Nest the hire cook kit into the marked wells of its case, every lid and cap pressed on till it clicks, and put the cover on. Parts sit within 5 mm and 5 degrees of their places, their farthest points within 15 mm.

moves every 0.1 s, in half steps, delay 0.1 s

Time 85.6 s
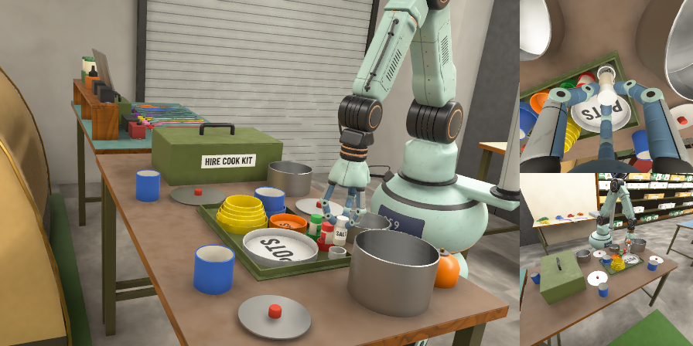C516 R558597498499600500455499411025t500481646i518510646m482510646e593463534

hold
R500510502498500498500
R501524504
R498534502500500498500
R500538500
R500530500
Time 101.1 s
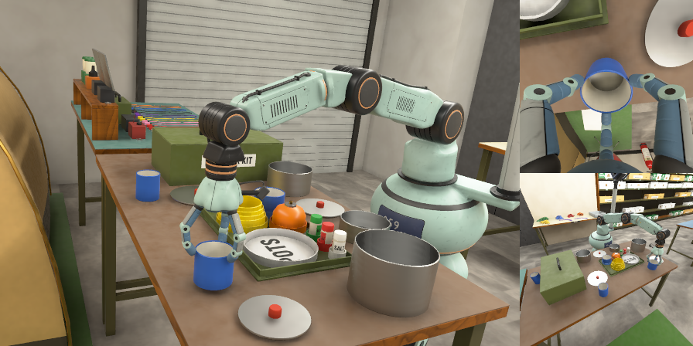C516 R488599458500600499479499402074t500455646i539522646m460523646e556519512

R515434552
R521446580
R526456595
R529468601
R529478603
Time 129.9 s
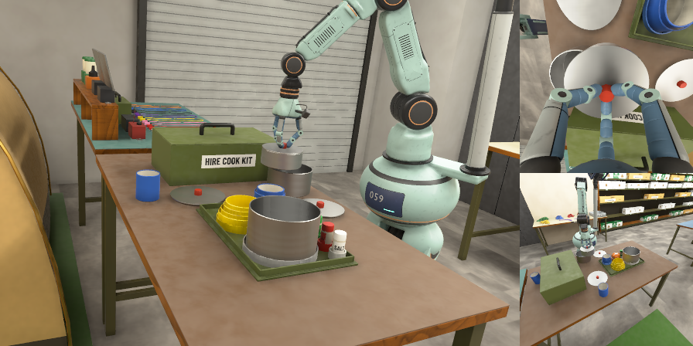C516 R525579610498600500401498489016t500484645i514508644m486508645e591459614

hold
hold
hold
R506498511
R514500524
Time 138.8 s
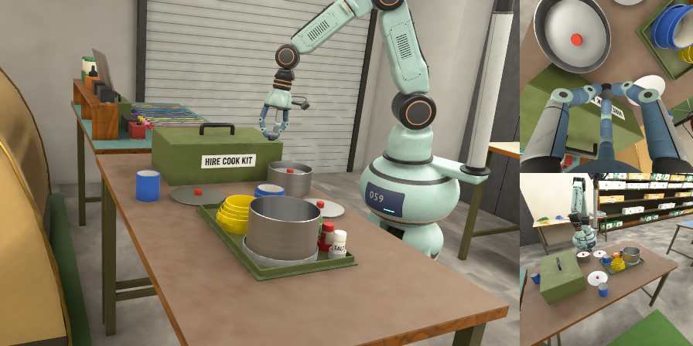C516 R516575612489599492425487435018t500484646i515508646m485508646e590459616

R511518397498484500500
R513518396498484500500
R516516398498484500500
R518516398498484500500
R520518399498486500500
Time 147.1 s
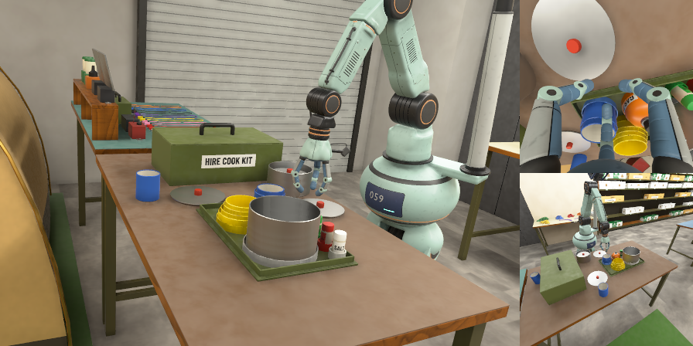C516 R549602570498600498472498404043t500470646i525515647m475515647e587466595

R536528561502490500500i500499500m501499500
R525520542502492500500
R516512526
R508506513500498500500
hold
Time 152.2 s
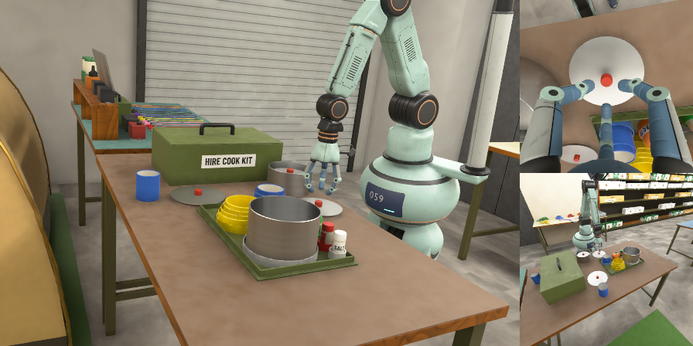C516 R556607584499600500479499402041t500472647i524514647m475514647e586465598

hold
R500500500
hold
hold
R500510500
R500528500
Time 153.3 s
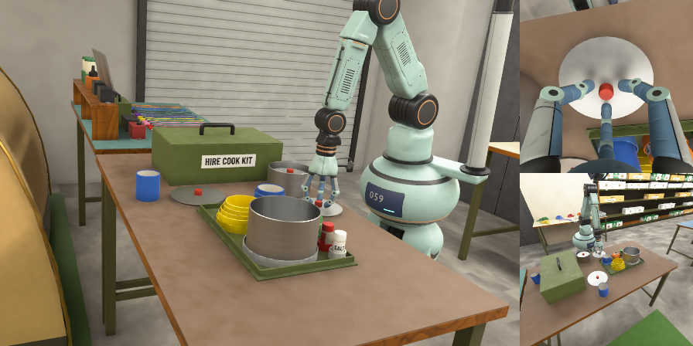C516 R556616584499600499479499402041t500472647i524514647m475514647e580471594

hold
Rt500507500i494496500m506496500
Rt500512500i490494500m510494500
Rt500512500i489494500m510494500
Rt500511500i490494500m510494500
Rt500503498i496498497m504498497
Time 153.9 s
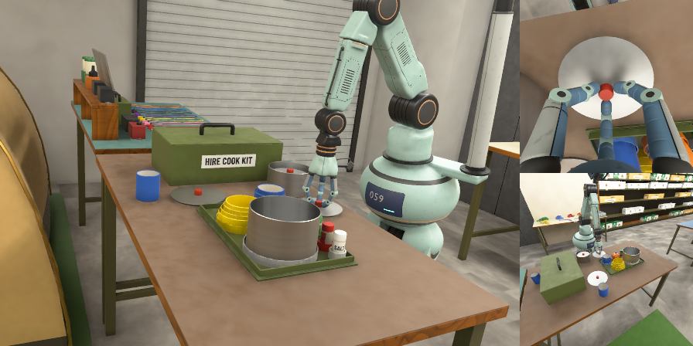C516 R556616584499600499479499402021t500482647i516509647m484509647e580471594

Rt500508495i490494493m511494493
Rt500513491i483490488m517490488
hold
R500496500
R500484500
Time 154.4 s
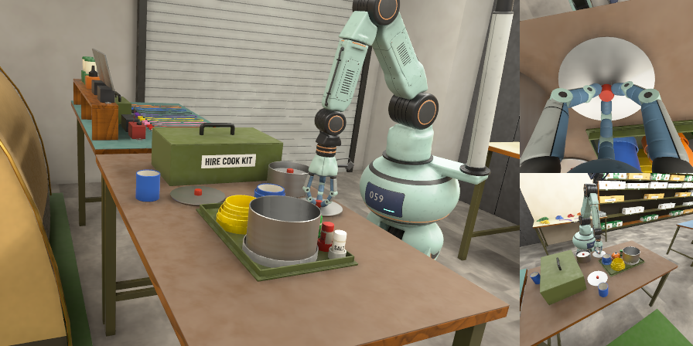C516 R556616584499600499479499402018t500483645i515508646m485508645e580471594

R500468500
R500442502
R497422507
R491410520
R482410535
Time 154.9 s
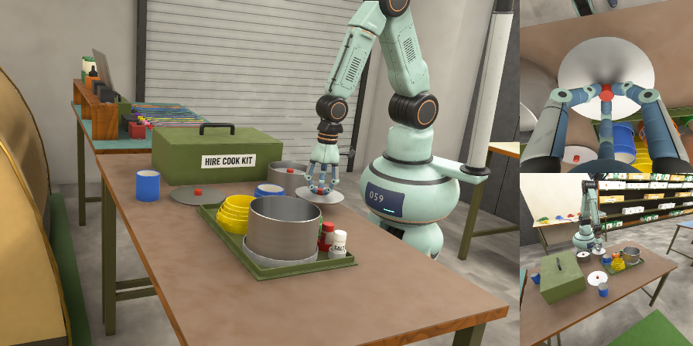C516 R556602585499600499479499402018t500483645i515508646m485508645e593460603

R469430556
R459452572
R458476576
R461492573
R473504555
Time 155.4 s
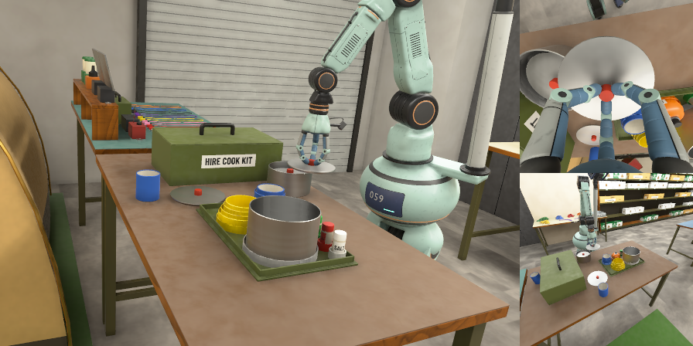C516 R547587603499600499479499402018t500483645i515508646m485508645e598456612

R481510534
R490512516
R497510505
R500506502
hold
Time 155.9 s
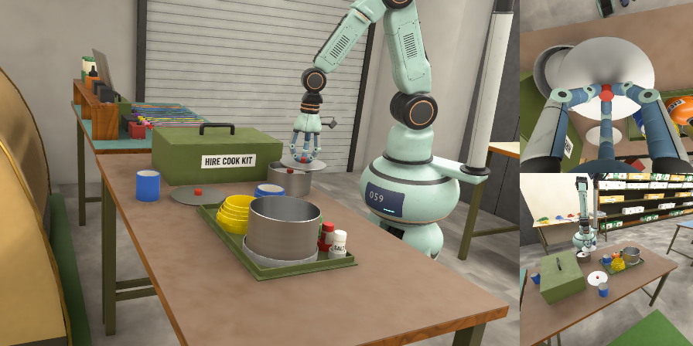C516 R543590609499600499479499402018t500483645i515508646m485508645e595457613

hold
hold
R493500509
R487502522
R478504540
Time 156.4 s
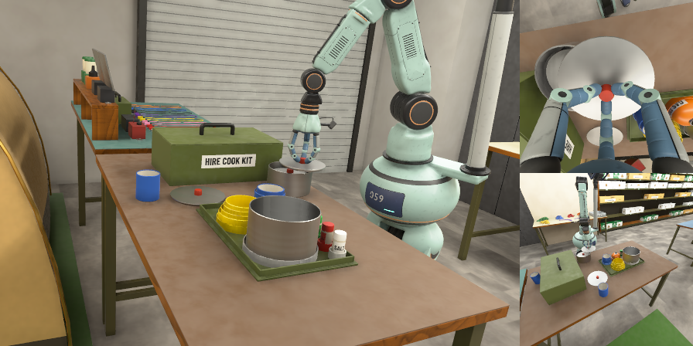C516 R542590612499600500479499402018t500483645i515508646m485508645e594458614

R472506551
R473514555
R474520549
R483524531
R494526513
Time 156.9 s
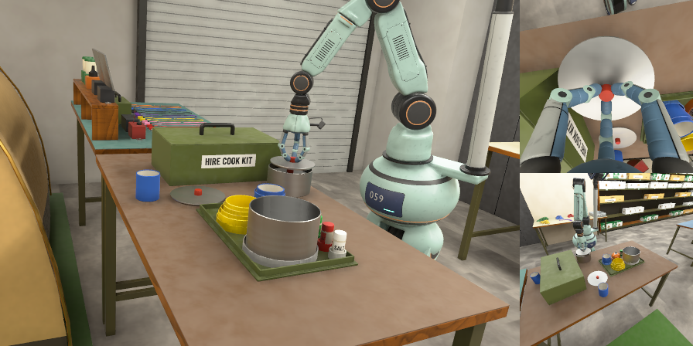C516 R535595625499600499479499402018t500483645i515508646m485508645e585461618

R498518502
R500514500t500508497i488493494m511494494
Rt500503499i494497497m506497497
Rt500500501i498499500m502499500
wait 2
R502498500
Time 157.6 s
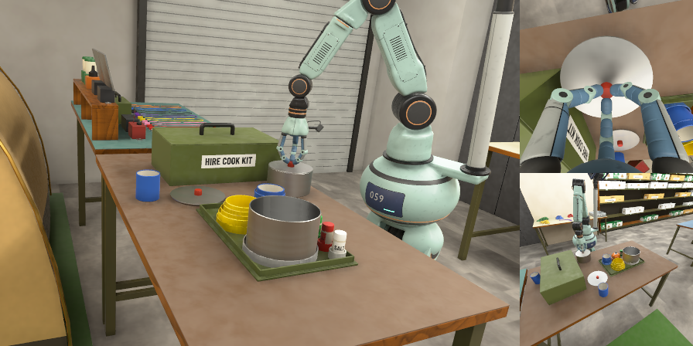C516 R535596625499600500479499402014t500486644i513508644m487508644e584462618

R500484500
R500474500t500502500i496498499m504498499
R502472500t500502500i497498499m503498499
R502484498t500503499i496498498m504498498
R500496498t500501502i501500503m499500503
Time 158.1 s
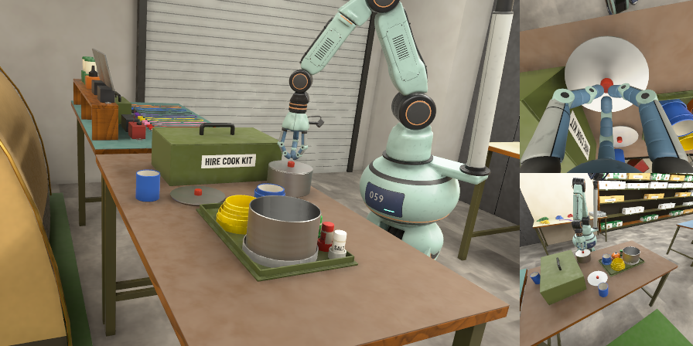C516 R535591625499600500479500402007t500488645i509505644m491506644e588460618

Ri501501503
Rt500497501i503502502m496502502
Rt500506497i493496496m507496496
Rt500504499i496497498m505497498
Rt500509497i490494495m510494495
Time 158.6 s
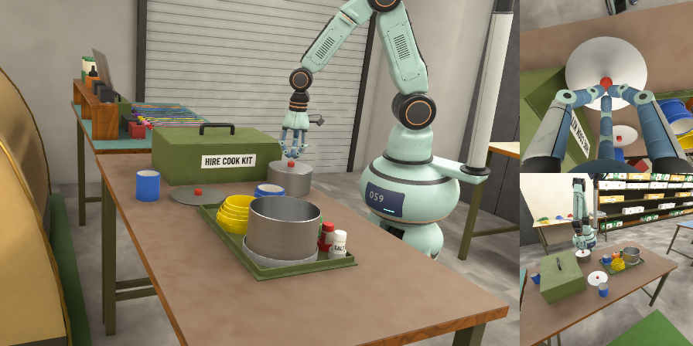C516 R535591625499600500479500402001t500491645i507504644m493504644e588460618

Rt500511494i486492491m514492491
Rt500497501i503502502m497502502
Rt500495502i505503503m495503503
R500504500t500483502i515509502m485509502
R500512500t500482501i516510501m484510501
R500520500
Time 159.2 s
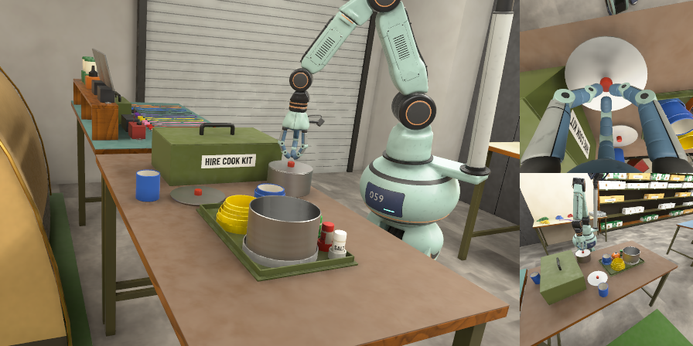C516 R535592625499600500479500402026t500478647i518510646m482510646e587460618

R500526500
R498524500
R500518500
R500508500i501500500
hold
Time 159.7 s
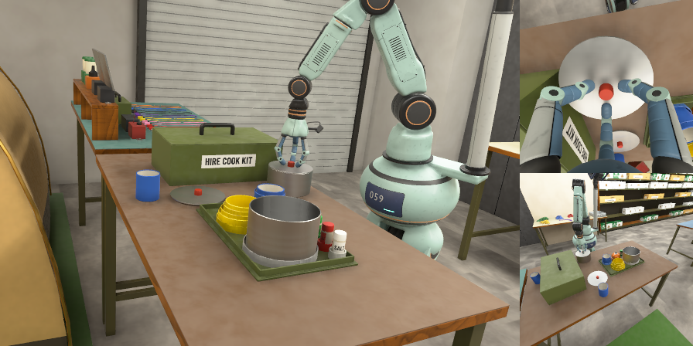C516 R535597625499600500479500402040t500472647i524514647m476514647e583462618

hold
Rt500507500i494496500m506496500
Rt500512500i490494500m510494500
Rt500512500i489494500m510494500
Rt500508500i492495500m508495500
Rt500504498i495497497m505497497
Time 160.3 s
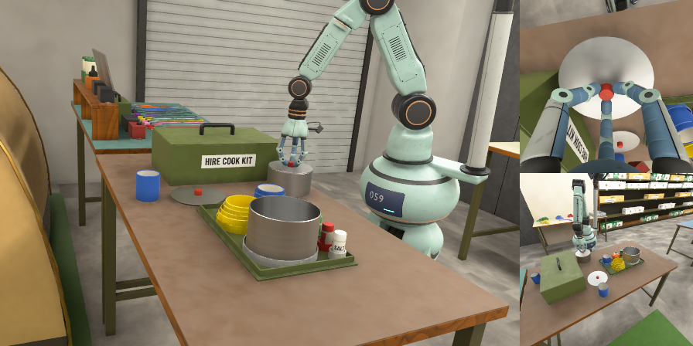C516 R535597625499600500479500402020t500482648i516509648m484509648e583462618

R500502500t500509495i489494493m511493493
Rt500514491i483490488m517490488
hold
R500496500t500513493
R500482500
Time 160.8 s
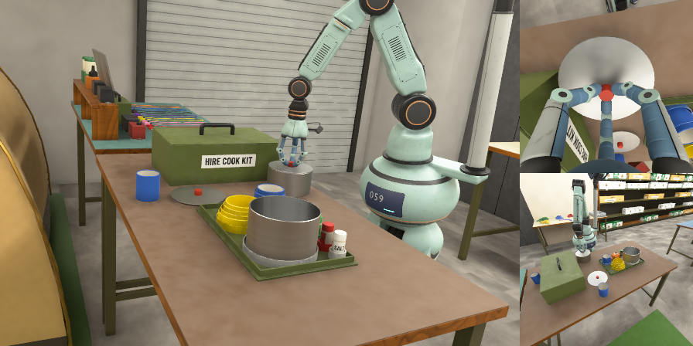C516 R535597625499600500479500402018t500483646i514508646m485509646e583463618

R502468502
R513456504
R528452510
R552468518
R566492521
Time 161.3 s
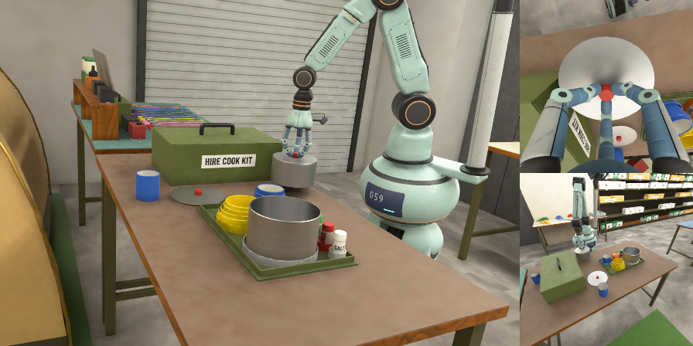C516 R541588627499600500479499402018t500483646i514508646m485508645e594457619

R558502519
R541502514
R524502508
R513500504
hold
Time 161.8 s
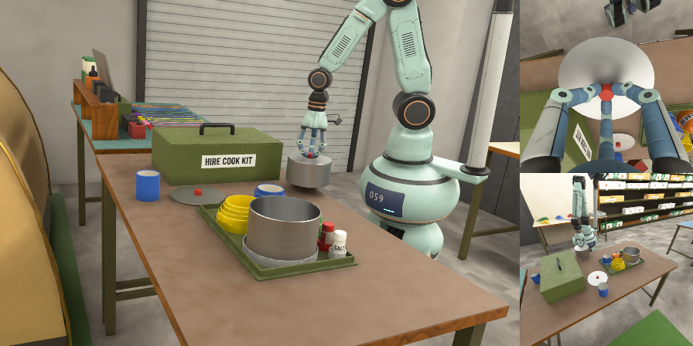C516 R551590631499600500479499402018t500483646i515508646m485508646e599455619

R502496502
hold
R500496500
hold
hold
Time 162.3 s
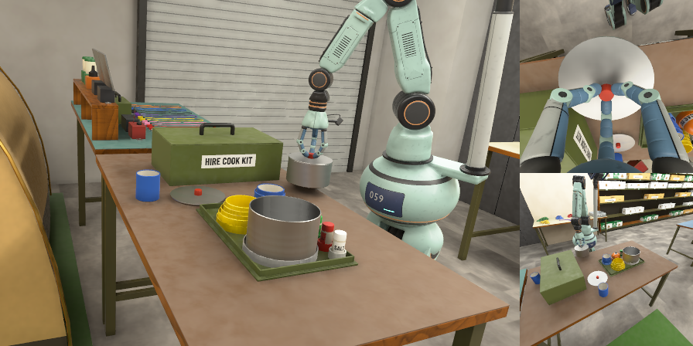C516 R551590631499600500479500402018t500483646i515508646m485508645e599455619

hold
hold
R487498496
R470502489
R450508482
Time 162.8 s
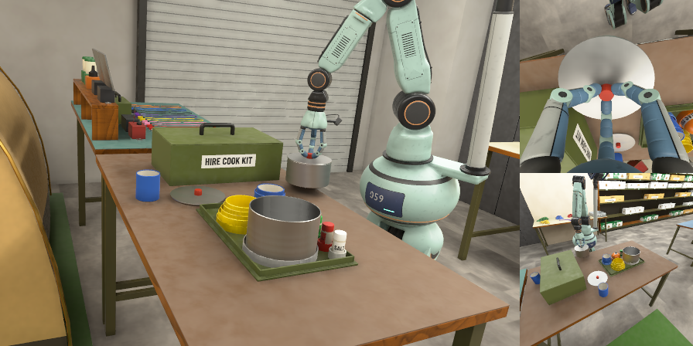C516 R548590630499600500479500402018t500483646i515508646m485508645e596456619

R442512479
R457522485500500500500
R481526493
R494520499i485490490m515490491
R500510500
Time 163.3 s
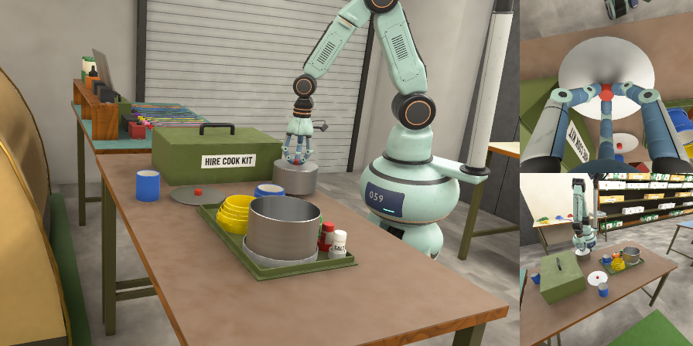C516 R539597626499600500479500402018t500483646i515508646m485508645e585461619

hold
R502498500
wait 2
R500500500t500521488i476485482m524485482
R500504500t500527482i468481473m532481473
R500508500t500528482
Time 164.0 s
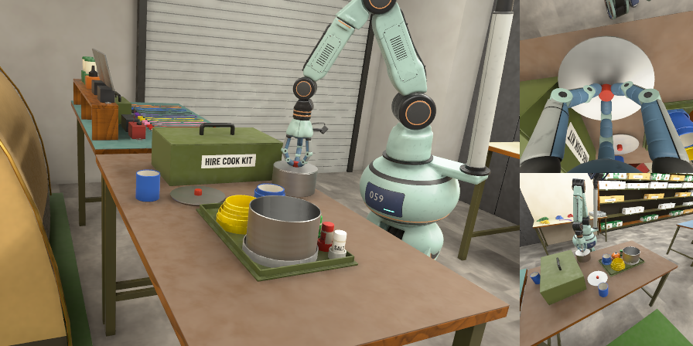C516 R539598626499600500479500402017t500484645i514508645m486508645e585461619

R500512500i468481473
R500516500
R500520500m531480474
R500524500m532481474
R498496500
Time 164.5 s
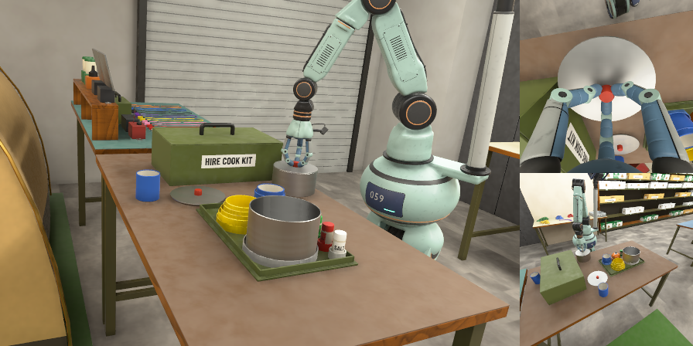C516 R539598627499600500479500402016t500485645i514508644m486508644e584462619

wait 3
R502500500
hold
hold
R502504500
R502510498
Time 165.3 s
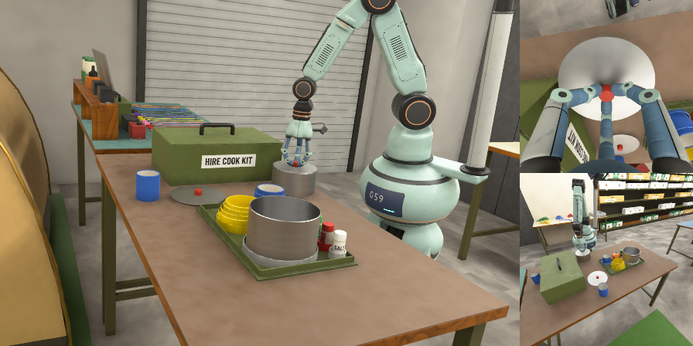C516 R539598627499600500479500402016t500484645i514508645m486508645e584462619

R502516498
R502520500
R502524500
R502528500
R502528498
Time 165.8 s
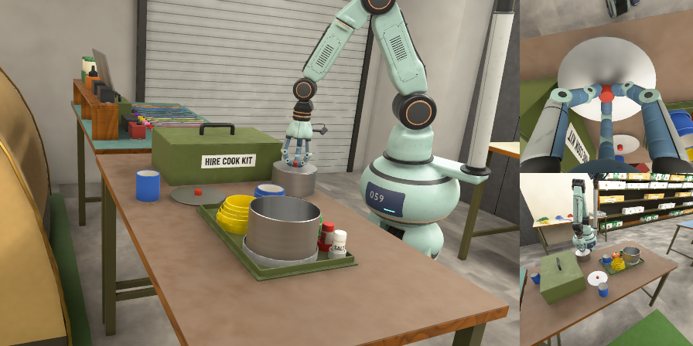C516 R539598627498600500479500402016t500485644i514508644m486508644e584462619

R502528498
R502530498
hold
hold
hold
R502532500
hold
R502530498
hold
hold
hold
R502532498
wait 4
R502520498
R502512498
R502506500
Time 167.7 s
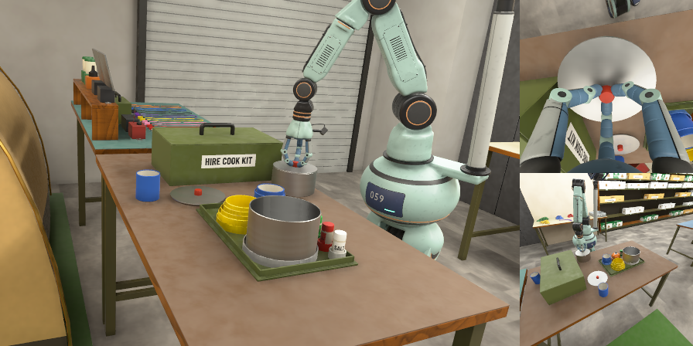C516 R539598627499600500479500402016t500485644i514508644m486508644e584462619

R502500500
R502500498
R502500500
R502500500
hold
R502498500
R502486500
